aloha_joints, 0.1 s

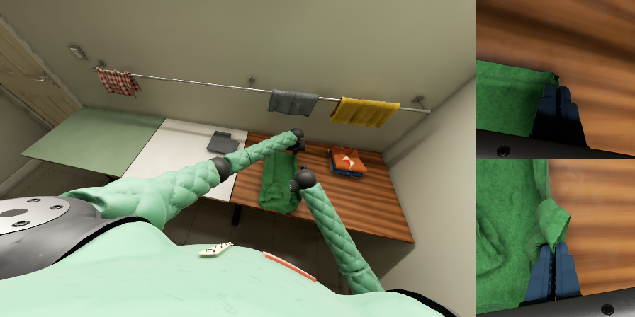R joints 0 26 -27 119 6 -98 20, 572 -219 98, 26 -17 -95, 19 -96 22, 4. L joints 43 -2 -56 57 34 -67 48, 870 -199 50, 22 -23 -95, 1 -97 24, 3. Torso joints 927. Base. Camera 134 13 897, 57 14 -81, 24 -97 0
[0.755, -0.035, -0.981, 0.987, 0.593, -1.172, 0.829, 0.02, 0.005, 0.445, -0.478, 2.073, 0.106, -1.707, 0.350, 0.03, 0.927, 0.000, 0.000, 0.000]

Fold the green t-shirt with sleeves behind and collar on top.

[0.728, 0.005, -0.945, 1.038, 0.638, -1.144, 0.797, 0.00, 0.031, 0.379, -0.541, 2.062, -0.035, -1.782, 0.434, 0.01, 0.927, 0.000, 0.000, 0.000]
